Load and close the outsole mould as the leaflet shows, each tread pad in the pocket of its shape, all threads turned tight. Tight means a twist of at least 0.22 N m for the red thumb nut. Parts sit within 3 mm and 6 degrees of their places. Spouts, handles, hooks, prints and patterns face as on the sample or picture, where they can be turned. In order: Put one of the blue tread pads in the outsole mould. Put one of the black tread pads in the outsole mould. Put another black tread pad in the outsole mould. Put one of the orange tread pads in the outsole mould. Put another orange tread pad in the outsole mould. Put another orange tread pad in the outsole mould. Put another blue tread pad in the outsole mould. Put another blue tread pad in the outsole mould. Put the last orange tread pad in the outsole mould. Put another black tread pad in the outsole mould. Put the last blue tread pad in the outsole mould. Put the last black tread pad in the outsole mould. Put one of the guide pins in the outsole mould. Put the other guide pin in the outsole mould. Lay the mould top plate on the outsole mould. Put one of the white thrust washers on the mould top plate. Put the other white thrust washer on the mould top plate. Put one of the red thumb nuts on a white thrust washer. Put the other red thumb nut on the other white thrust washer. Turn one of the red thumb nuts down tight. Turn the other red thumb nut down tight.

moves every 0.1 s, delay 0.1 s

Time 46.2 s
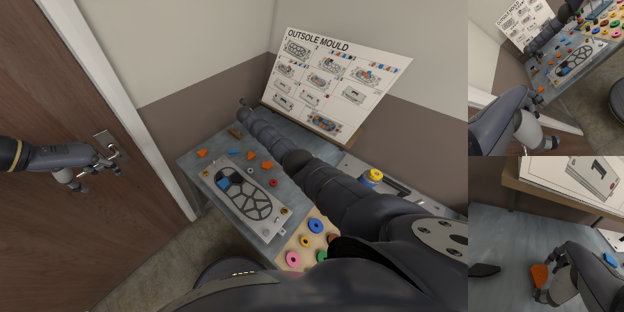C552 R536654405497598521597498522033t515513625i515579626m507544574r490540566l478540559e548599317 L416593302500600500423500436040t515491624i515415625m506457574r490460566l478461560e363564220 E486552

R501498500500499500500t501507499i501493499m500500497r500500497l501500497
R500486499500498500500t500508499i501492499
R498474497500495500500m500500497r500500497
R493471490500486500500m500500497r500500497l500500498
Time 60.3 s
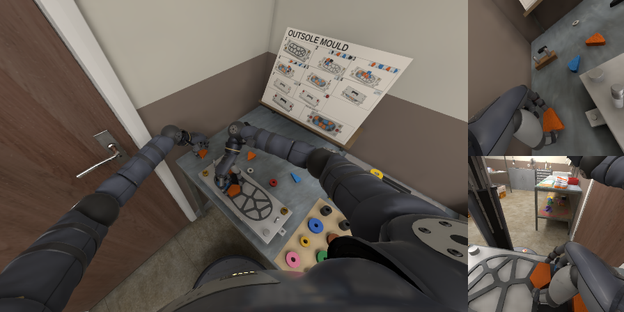C552 R500647324531584456419499441036t517512625i515581625m507545564r490542558l478541552e566597318 L463654376501600502443502418025t515482624i515427626m506457571r491460563l479461557e417600284 E486552

R501499500t500496500i501503500 Lm500500497r500500497l500500498
R500493500500500500500t499495500i500504500 Lm500500497l500499498
R501487501501502500500t499491500i500509500m500499504r500500502l500500502
R507489510502509501500m500499507l501498505 Lm500499498r499499498
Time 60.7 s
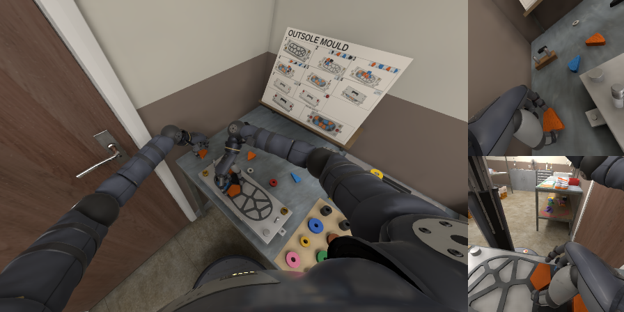C552 R500645324531584456419499441042t516508625i516585625m507545564r490542558l478541552e566597318 L463654376501600502443502418025t515482624i515427626m506457567r491460560l479460554e417600284 E486552

R515495519502517502500t499495500m500499507r500499506e528495497 L501498500
R522499526503523502500m500500506l500499503e538495492 L503486500m500499499l500499499
R526500529505527502500r500499505l500500502e542495488 L508472498500501500500
R529500530506530502500r500500502l500500502 L525467492r500498499
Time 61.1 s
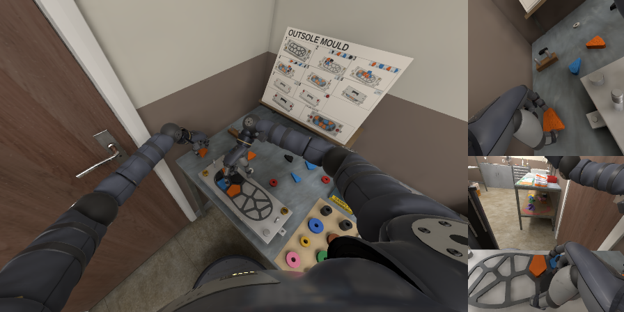C552 R506643332517587453407499465052t515501625i515592625m507543573r490541564l478540557e576595316 L463650376501600502443502418026t515482624i515427626m506456565r490459558l478459553e416599284 E486552

R530500528506531502500r500500502 L542470485500502500500
R530501525506531501500 L554481477e511501505
R531501524506530500500 L557491471499503500500
R531501522506530499500 L555498463499503500500
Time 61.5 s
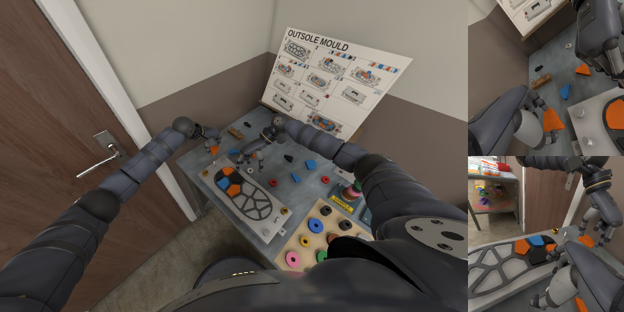C552 R518643345494591458400498510052t515501625i515592625m507544574r490541566l478540559e595593308 L482640369501600502441502419026t515482624i515427626m506456565r490458557l478459552e418598285 E486552

R531501520506531498500 L549499457500503500500
R531501517506531497500 L541500450500503500500
R532500515506530497500 L533500444500503500500
R532501513506530497500e529477479 L523501439500503500500
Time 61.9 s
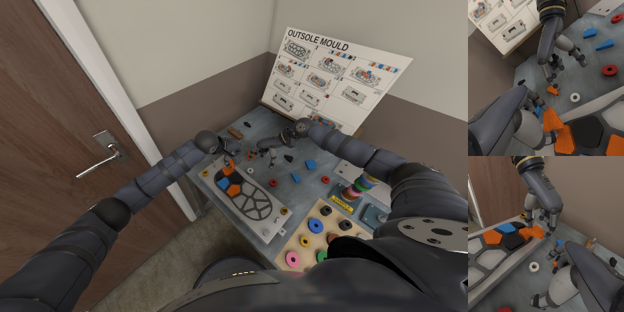C552 R531644354482594472415499553052t515501625i515592625m507544574r490541566l478540559e610588298 L501639349501600502438502422026t515482624i515427626m506456565r490458557l478459552e423604283 E486552

R533501512505531496500e525477481 L515501437500503500500
R533501510504531495500 L507501438499503500500
R533501508503531495500 L502502443499503500500
R534501506503531495500 L499506456e489509481
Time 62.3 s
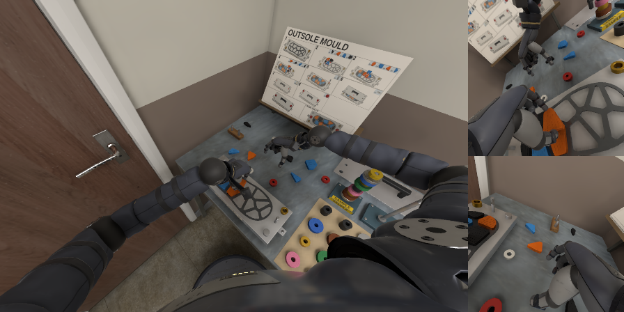C552 R546644359479597488447498585052t515501625i515592625m507544574r490541566l478540559e621579289 L507639323501600502435502424026t515482624i515427626m506456565r490458557l478459552e420612274 E486552

R535501505502531494500 L498510472e491506486
R536501505502531494500 L498507487
R536501503501531494500
R537500501500531494500
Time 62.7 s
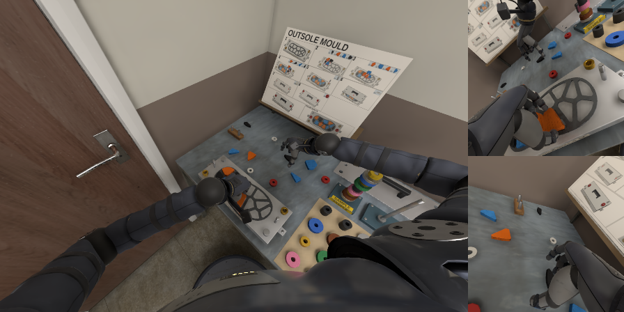C552 R561645361484599500489498599052t515501625i515592625m507544574r490541566l478540559e626575283 L507642312501600502434502425026t515482624i515427626m506456565r490458557l478459552e416616267 E486552

R538500499500531494500
R538501497499531494500
R537501495498531494500 L500500500
R535503494497528494500
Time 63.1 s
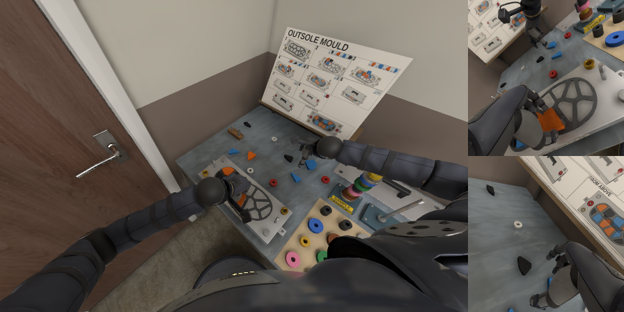C552 R578645361494600504534498594052t515501625i515592625m507544574r490541566l478540559e627573280 L506642312501600501434502425026t515482624i515427626m506456565r490458557l478459552e416616267 E486552

R531505494497524495500
R522509495498517497500
R514511496499511498500
R507508498
